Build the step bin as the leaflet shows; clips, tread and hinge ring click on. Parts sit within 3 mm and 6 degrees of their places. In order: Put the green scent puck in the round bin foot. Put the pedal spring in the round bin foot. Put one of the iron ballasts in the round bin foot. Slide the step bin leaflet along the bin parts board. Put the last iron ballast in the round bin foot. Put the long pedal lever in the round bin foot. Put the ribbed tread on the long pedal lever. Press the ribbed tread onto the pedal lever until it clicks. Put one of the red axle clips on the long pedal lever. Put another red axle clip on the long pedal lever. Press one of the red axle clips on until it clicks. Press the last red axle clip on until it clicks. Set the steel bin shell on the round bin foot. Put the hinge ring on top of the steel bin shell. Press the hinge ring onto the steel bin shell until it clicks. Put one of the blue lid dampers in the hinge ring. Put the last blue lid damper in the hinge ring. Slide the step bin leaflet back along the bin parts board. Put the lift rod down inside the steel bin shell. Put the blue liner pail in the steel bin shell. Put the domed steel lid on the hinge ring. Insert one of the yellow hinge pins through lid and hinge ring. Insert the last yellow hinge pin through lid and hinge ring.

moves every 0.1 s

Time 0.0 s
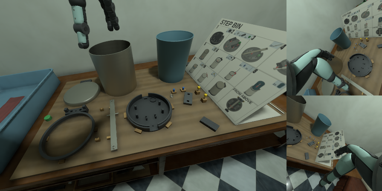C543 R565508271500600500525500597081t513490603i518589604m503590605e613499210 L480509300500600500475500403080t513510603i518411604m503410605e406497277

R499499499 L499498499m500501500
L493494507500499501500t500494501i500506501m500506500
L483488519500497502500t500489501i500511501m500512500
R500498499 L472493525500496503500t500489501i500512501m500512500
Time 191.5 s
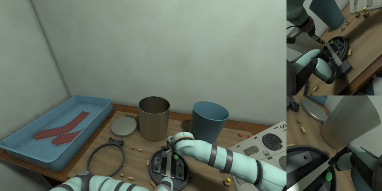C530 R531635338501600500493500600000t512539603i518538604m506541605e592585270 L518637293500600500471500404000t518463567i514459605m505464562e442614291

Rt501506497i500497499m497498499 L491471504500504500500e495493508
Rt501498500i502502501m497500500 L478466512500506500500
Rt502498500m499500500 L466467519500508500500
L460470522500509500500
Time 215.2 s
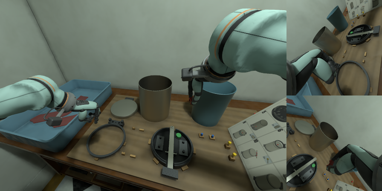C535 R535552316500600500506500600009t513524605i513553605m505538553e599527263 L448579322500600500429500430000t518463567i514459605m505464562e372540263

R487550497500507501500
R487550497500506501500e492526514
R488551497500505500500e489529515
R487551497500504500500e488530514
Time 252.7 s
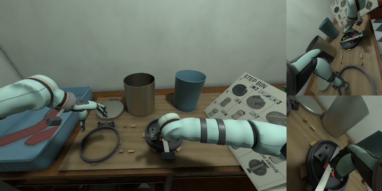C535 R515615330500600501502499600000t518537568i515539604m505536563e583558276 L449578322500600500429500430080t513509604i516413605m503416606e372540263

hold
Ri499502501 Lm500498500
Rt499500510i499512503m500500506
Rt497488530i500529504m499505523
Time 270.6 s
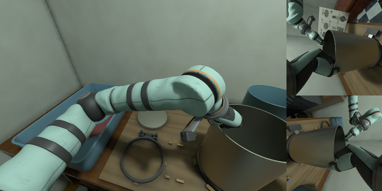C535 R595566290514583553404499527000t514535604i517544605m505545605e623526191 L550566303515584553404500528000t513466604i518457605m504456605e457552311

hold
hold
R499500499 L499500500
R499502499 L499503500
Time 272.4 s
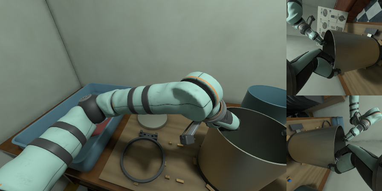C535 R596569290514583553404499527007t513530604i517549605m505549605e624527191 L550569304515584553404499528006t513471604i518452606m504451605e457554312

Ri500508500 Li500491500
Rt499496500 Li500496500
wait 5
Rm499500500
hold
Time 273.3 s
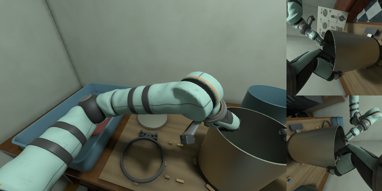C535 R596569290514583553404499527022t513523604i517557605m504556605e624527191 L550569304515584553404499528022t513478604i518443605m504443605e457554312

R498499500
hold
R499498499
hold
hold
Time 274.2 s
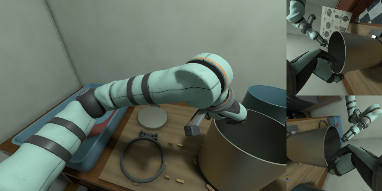C535 R596561291515585550405498532022t513523604i517557605m503556605e624526191 L550559303513585551403501523041t513487604i518434605m503433605e458548311

R499485499495512505500 L500482485496488497500
R499490497494515507500 L498493479494485497500i500499500m500499500
R499493492493516507500 L489500486494484497500
R499495489493516506500 L479504499494483496500
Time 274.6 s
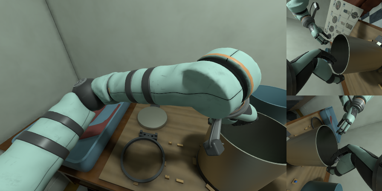C535 R596557289516590540414493550022t513523604i517557605m503556605e623525191 L548557297507588547400505504044t513489604i518432605m503432605e460540310

R498495487493516506500 L471507509494483496500
R498495487493516507500e495495489 L467509515494484497500
R499495487493516507500e495496489 L465509519494484497500
R501495486493516507500e494494489 L464509521494483497500
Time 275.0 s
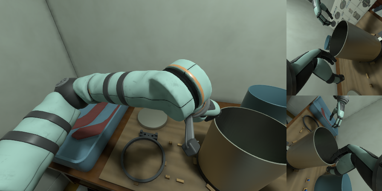C535 R596556282514596524432492573022t513523604i517557605m503556605e620522185 L533562304500592539404511474044t513489604i518432605m503432605e447540312

R501495485493516506500 L465510521494483497500
R500495485493516506500 L465513521494483497500
R500496486493516507500 L467516522494483497500
R500495488493516507500 L470518522494484497500
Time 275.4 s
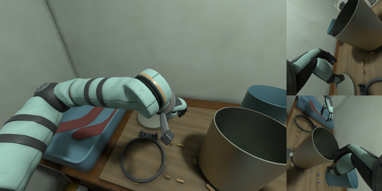C535 R596555276509599512451494587022t513523604i517557605m503556605e616518180 L520568313496595530413512452044t513489604i518432605m503432605e432543312

R500496489493516506500 L473521521494484497500e476516497
R500497490494515506500 L475523521494483497500e479518497
R500497492495511505500 L478526520494483497500
R500497495497507503500 L481529519495483497500
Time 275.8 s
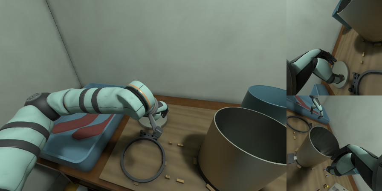C535 R597554272501600501473499596022t513523604i517557605m503556605e613515177 L509581323495598518431510428044t513489604i518432605m503432605e422550311

R500497497498504501500 L485533518495484497500
L487536518494484497500
R499499499500500500500 L488537517494483496500
L489538516495483496500
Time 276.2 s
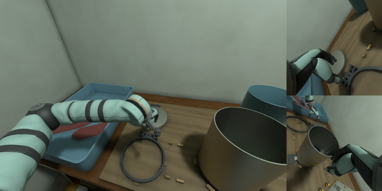C535 R597554272500600500475500597022t513523604i517557605m503556605e612514177 L504595330496600509449506414044t513489604i518432605m503432605e418559309

L490536516495485497500
L492533514495486497500
L494527509497488498500
L496519504498492499500
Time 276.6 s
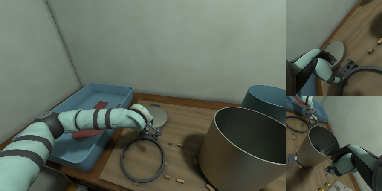C535 R597554272500600500475500597022t513523604i517557605m503556605e612514177 L500612336499600501471501404044t513489604i518432605m503432605e418567308

L498509501499496499500
hold
hold
hold
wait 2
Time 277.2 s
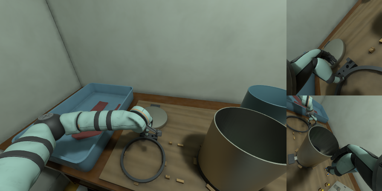C535 R597554272500600500475500597022t513523604i517557605m503556605e612514177 L500613337500600500473500404044t513489604i518432605m503432605e418569308

L500498500
hold
hold
hold
L499507499
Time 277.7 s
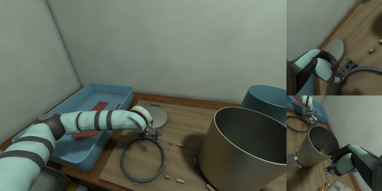C535 R597554272500600500475500597022t513523604i517557605m503556605e612514177 L500613337500600500473500404044t513489604i518432605m503432605e419569308

L499515499
L499516499
L499514499
L499512499
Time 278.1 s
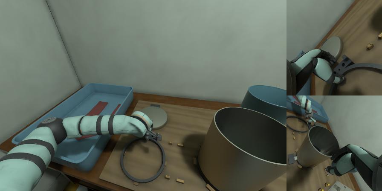C535 R597554272500600500475500597022t513523604i517557605m503556605e612514177 L500619337500600500473500404044t513489604i518432605m503432605e419573307

L499511498
L499506499
hold
hold
Lt500497500i500503500m500503500
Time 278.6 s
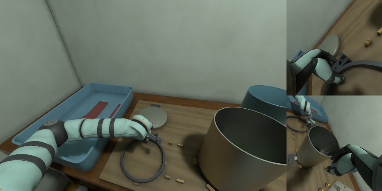C535 R597554272500600500475500597022t513523604i517557605m503556605e612514177 L500624337500600500473500404044t513489604i518432605m503432605e419575306

Lt500495500i500505500m500505500
hold
Lt500495500i500505500m500505500
Li500505500m500505500
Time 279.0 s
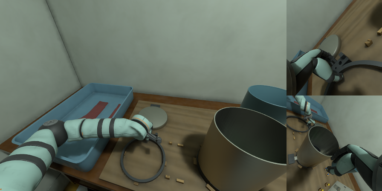C535 R597554272500600500475500597022t513523604i517557605m503556605e612514177 L500624337500600500473500404033t513484604i518438605m503438605e419575306

Lt500497500i500505500m500505500
Lt500497500i500505500m500505500
Lt500501500i499500500m500501500
Lt500490499i499505499m500502499
Lt501480495i499511497m500505498
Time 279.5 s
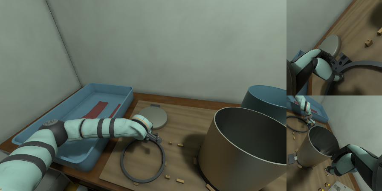C535 R597554272500600500475500597022t513523604i517557605m503556605e612514177 L500624337500600500473500404030t513484604i518441605m503441605e419575306

Lt502473492i500516495m500508497
Li500516495
Lt503474491i500518494m500511496
hold
Lm500510497
L499497499
L499488499
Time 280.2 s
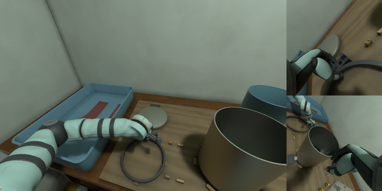C535 R597554272500600500475500597022t513523604i517557605m503556605e612514177 L500623337500600500473500404026t513481604i518442605m503442605e419575306

L500477499
L503468499
L506461499
L513454500500500499500
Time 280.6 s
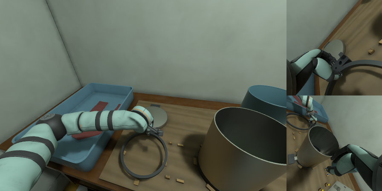C535 R597554272500600500475500597022t513523604i517557605m503556605e612514177 L502611337500600501473501404026t513481604i518442605m503442605e420568308

L519451501501500499500
L523450501
L523450501501500500500
L523449500
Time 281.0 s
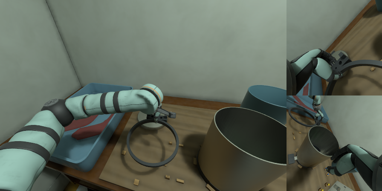C535 R597554272500600500475500597022t513523604i517557605m503556605e612514177 L511589337501600502473502404026t513481604i518442605m503442605e430556312

L523449500501500499500
L522449501502500499500
L522449501
L521452501501500499500
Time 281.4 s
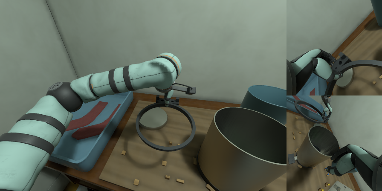C535 R597554272500600500475500597022t513523604i517557605m503556605e612514177 L522567338501600504473504404026t513481604i518442605m503442605e442541312

L519456500502500499500
L515464500
L510474500
L504486499
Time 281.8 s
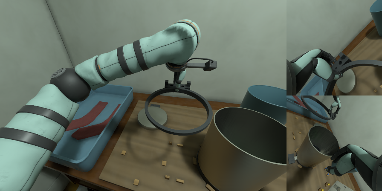C535 R597554272500600500475500597022t513523604i517557605m503556605e612514177 L529552339502600505473506404026t513481604i518442605m503442605e450532310

L500495499
hold
hold
hold
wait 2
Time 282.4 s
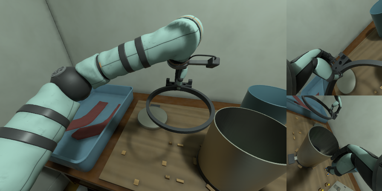C535 R597554272500600500475500597022t513523604i517557605m503556605e612514177 L530551339502600506473506404026t513481604i518442605m503442605e451531310

hold
hold
B500497500
L498498499 B500487500
B500473500
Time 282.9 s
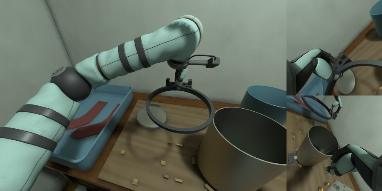C535 R597553271501600500475500597022t513523604i517557605m503556605e614514176 L530551338503600505473506404026t513481604i518442605m503442605e453531309

B500460499
B499450498
B499444499
B499441499
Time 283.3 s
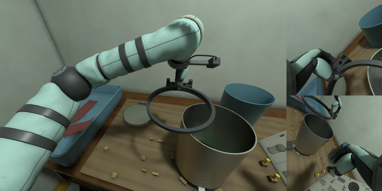C535 R597554271500600500475500597022t513523604i517557605m503556605e612514176 L530551338502600506473506404026t513481604i518442605m503442605e451531310

B499442499
L496499500 B499447499
B500456499
B500467499
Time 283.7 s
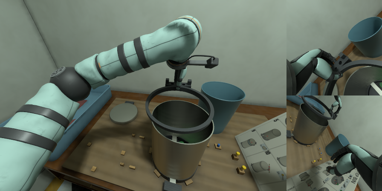C535 R596554272500600500475499597022t513522604i517557605m503556605e609514178 L529551339502600506473506404026t513481604i518442605m503442605e447532311

B500480499
hold
hold
hold
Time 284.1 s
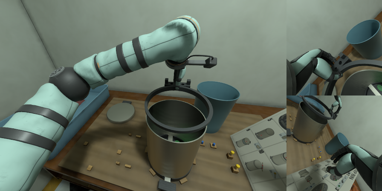C535 R596553272501600500475500597022t513523604i517557605m503556605e612514177 L529551339502600505473506404026t513481604i518442605m503442605e450532310

hold
L504498497
hold
hold
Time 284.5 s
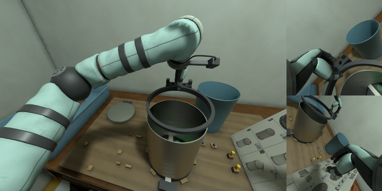C535 R597554272500600500475500597022t513523604i517557605m503556605e612514177 L530551338502600506473506404026t513481604i518442605m503442605e450531310

hold
hold
hold
L500506498
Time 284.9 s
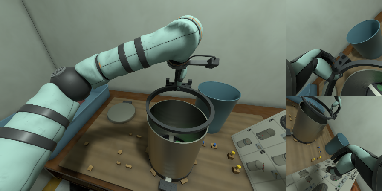C535 R597554272500600500475500597022t513523604i517557605m503556605e612514177 L530551339502600505473506404026t513481604i518442605m503442605e451531310

L500514498
L499514498
L498510499
L498505499
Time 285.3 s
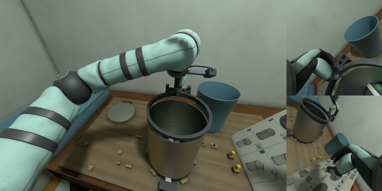C535 R597554272500600500475500597022t513523604i517557605m503556605e612514177 L530558338502600506473506404026t513481604i518442605m503442605e450535311

hold
hold
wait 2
L499501499500501501500
L499505499499502501500
